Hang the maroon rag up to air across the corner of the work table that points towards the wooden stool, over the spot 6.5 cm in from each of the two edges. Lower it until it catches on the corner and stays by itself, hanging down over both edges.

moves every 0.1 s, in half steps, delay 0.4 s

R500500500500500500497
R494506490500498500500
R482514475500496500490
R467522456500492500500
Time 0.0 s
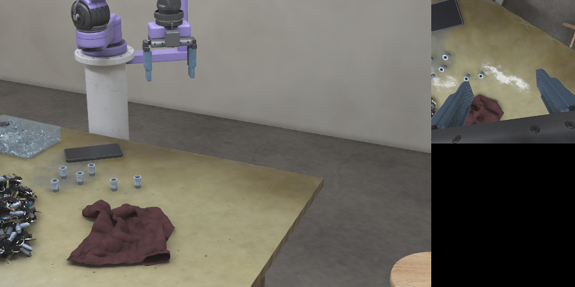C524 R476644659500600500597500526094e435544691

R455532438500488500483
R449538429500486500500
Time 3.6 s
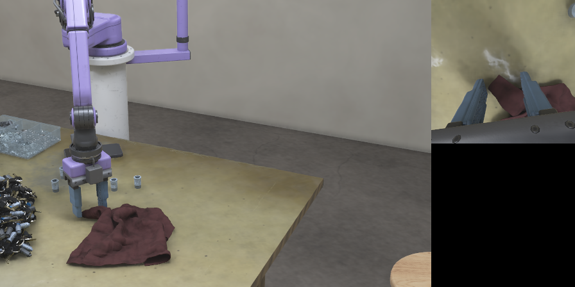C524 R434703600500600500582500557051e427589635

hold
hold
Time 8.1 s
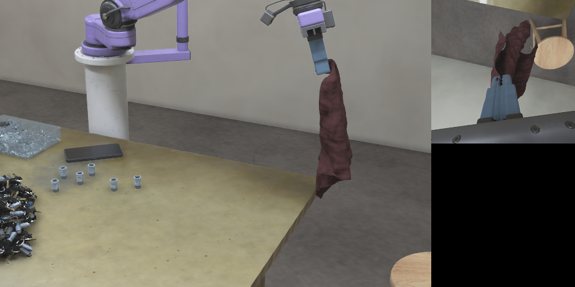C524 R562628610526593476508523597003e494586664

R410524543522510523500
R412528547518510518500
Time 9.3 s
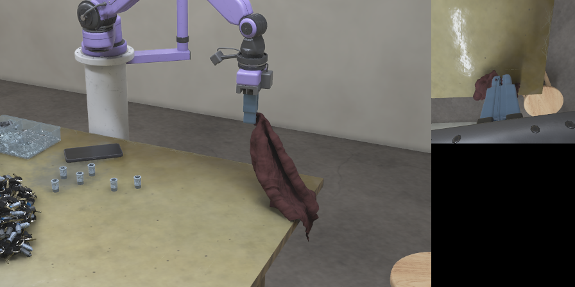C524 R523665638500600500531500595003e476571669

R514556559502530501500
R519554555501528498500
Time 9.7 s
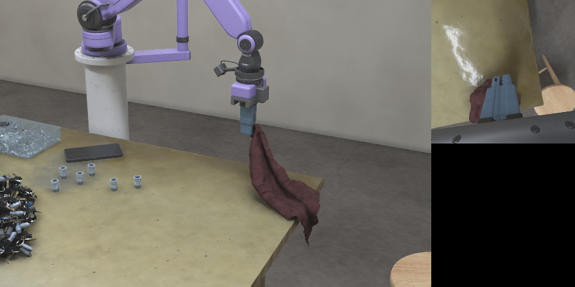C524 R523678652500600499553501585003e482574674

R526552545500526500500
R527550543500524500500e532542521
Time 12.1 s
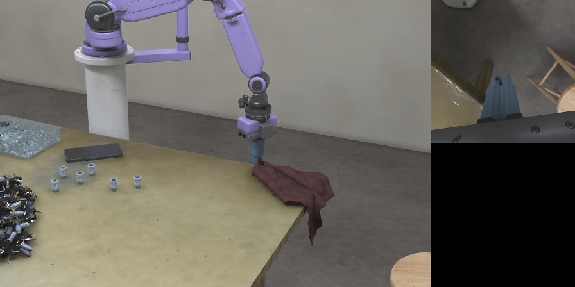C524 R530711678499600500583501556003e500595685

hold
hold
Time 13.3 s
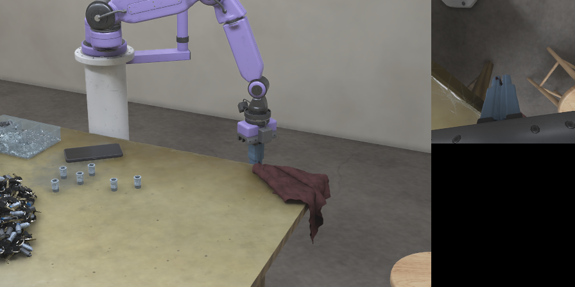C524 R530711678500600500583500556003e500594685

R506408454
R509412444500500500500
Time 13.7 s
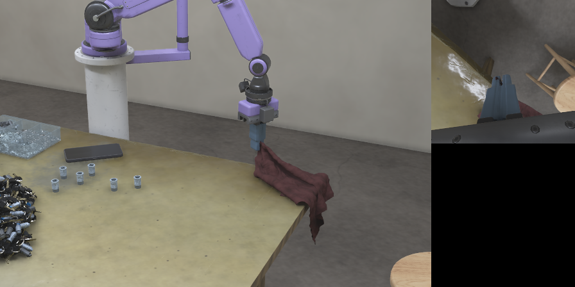C524 R531692673500600500583500556003e493580684

R510418433497484501500
R509422430496476500500
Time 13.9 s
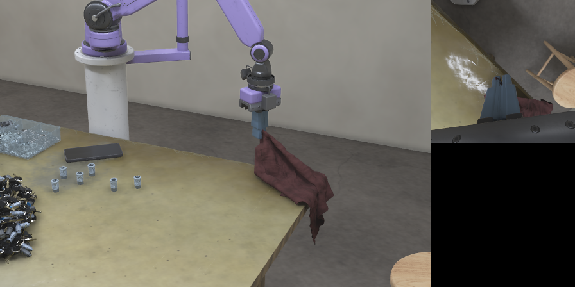C524 R532682667500600500583500556003e489575681

R507428429495470497500
R506436431495466497500
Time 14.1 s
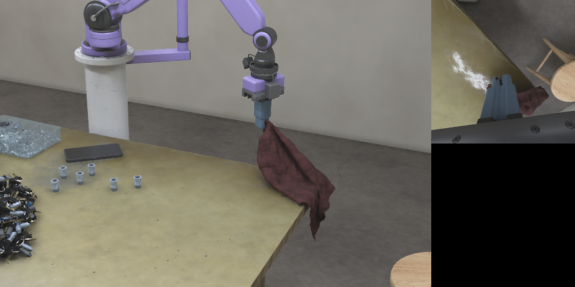C524 R533672660500600500581500559003e485571679

R506442436494464499500
R507444438494464499500
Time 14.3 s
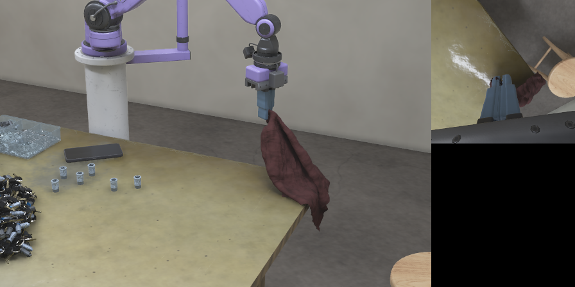C524 R534663652501600499575500566003e483569677

R506444440496464498500
R507444438496464498500
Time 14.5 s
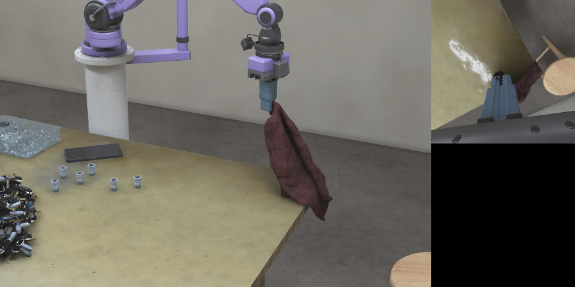C524 R535656645502600497566501575003e481568674

R507446438494464499500
R513448437492464498500
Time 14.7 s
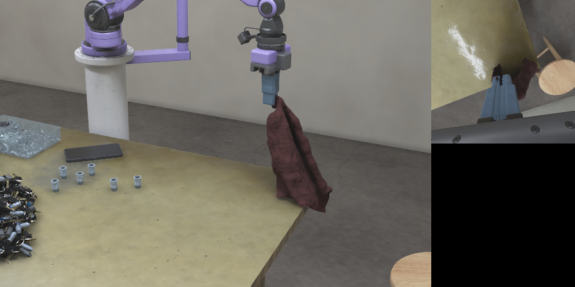C524 R536649638503600495555503584003e480568672

R523450438489464494500
R544458437485468490500
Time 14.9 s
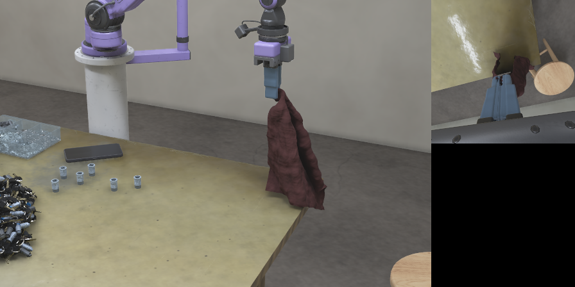C524 R536643631504600495543503590003e479569670

R566466438481474485500
R583480444478482482500e545560483
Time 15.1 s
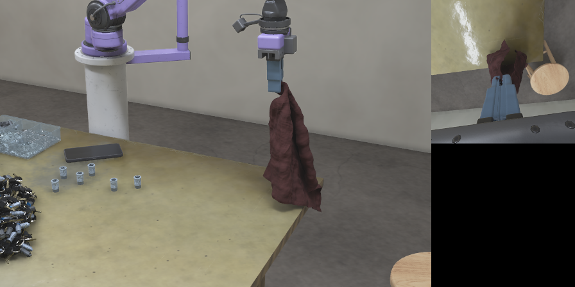C524 R538637624506600492530505595003e480571667

R589494454477488479500
R564528477489492487500
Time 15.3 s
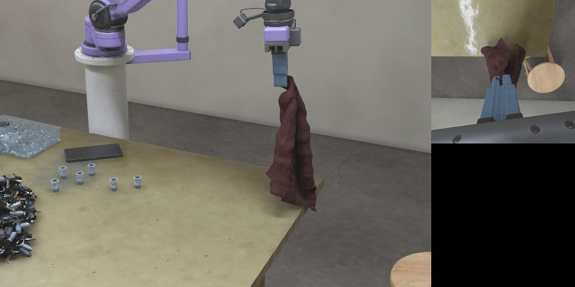C524 R542632617511599488518510598003e483574665

R523556503500496500500
R470550523512502511500
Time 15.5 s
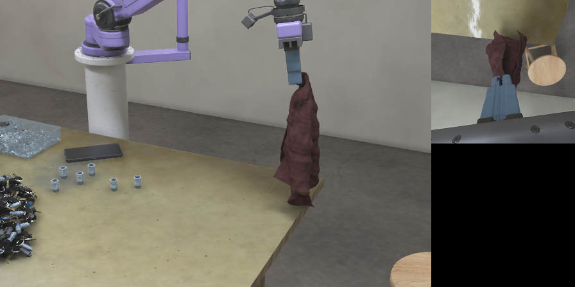C524 R551630610518597482511516598003e488581663

R426532538521508520500
R405522543522510523500
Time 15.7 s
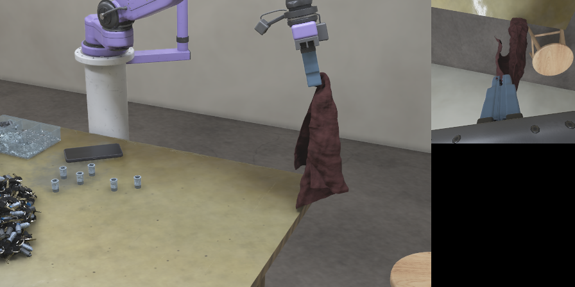C524 R559634608524595478508520598003e493587662

R406524546522508523500
R412530544520508517500
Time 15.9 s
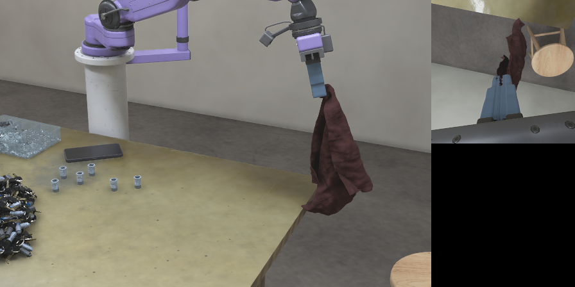C524 R556638610520596481509517598003e492586662

R420540546514510512500
R429550546507510508500
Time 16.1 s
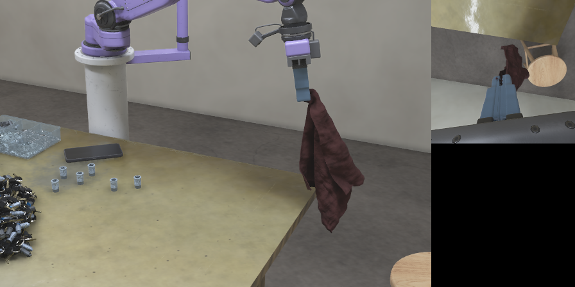C524 R546641615511599489511510599003e486581662

R438556546504510505500e459478515
R451560551502514501500
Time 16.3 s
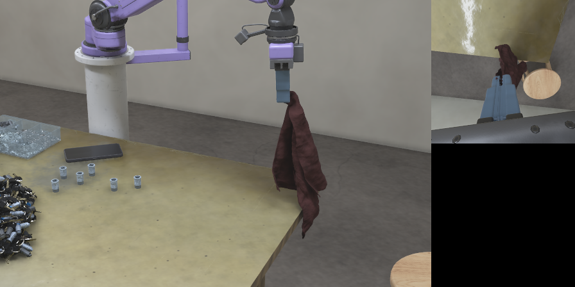C524 R536644619504600496514503599003e481576663

R466562557502520501500
R483562563502524501500
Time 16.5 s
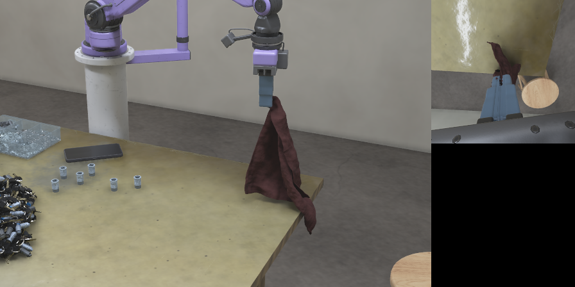C524 R528650625501600499518501598003e476572665

R498558564500528500500
R508556567500530500500
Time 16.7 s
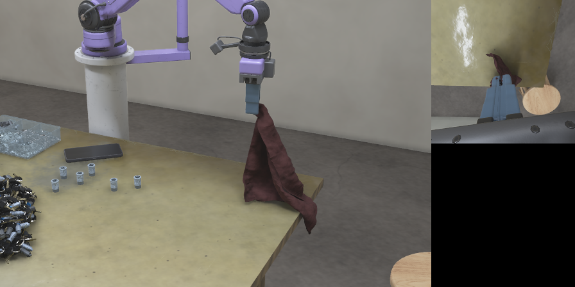C524 R522656630500600499523500597003e472570666

R512556567500528500500
R514556564500528500500
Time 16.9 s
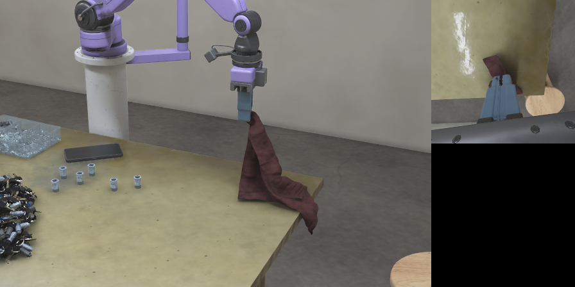C524 R520663637500600500532500595003e472570668

R515556562500530500500
R518556557501528498500
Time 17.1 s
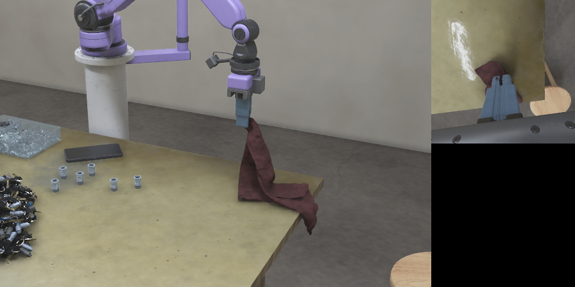C524 R520670644500600500543500591003e475570671

R520556553501526498500
R522554548500526500500
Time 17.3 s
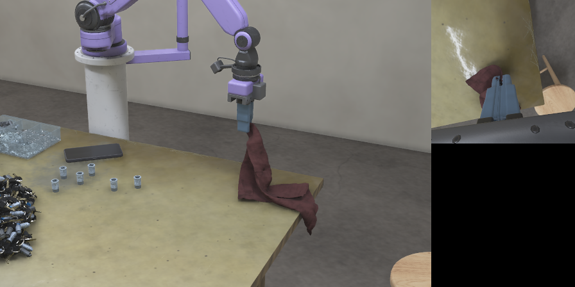C524 R522676652500600499552501585003e479572674

R526554545500526500500
R527554543500526500500
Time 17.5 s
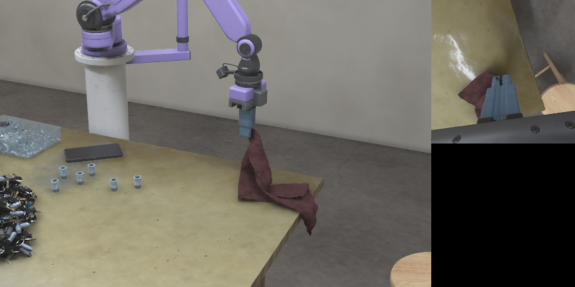C524 R524683658500600500561500579003e483575676

R525552542500524500500
R521544538500520500500
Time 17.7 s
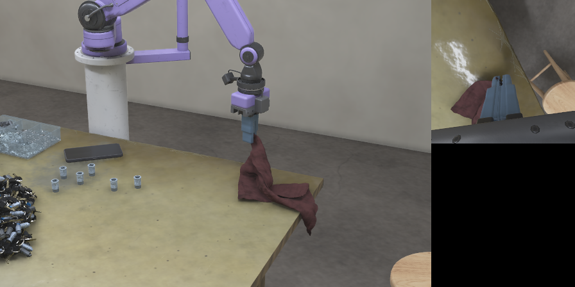C524 R526689664500600500569500573003e487578678

R515534528501516498500
R508518515
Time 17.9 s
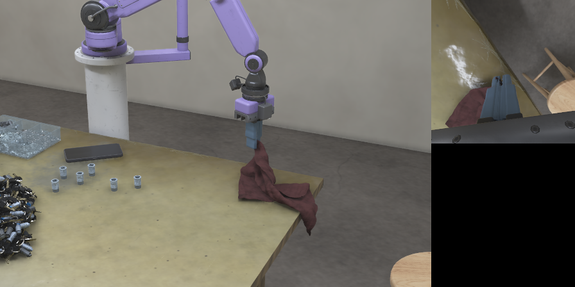C524 R529695669500600500576500565003e492583681

hold
R500500500
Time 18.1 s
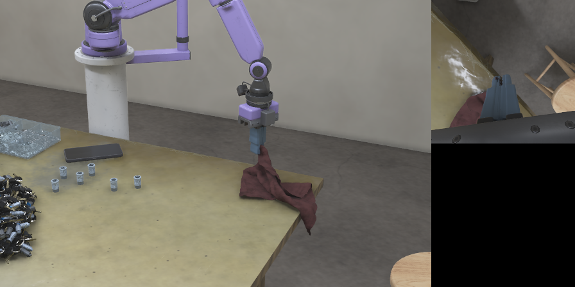C524 R531700673500600499581501559003e496587683

hold
R502502501
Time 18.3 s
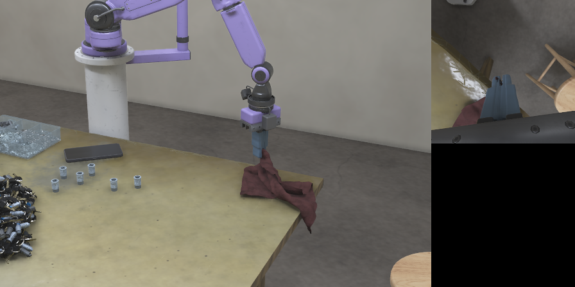C524 R532703675500600500583500556003e497588684

R511514510
R519528519e514530512
R520540517
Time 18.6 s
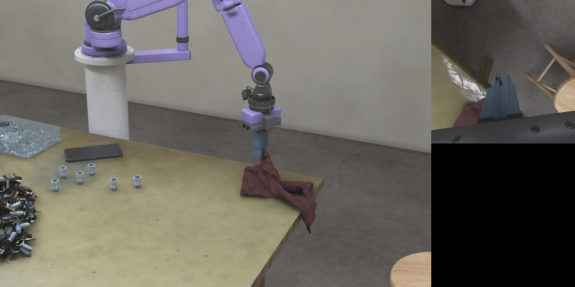C524 R532703675500600500583500556003e497588684

R512548511
R507546504
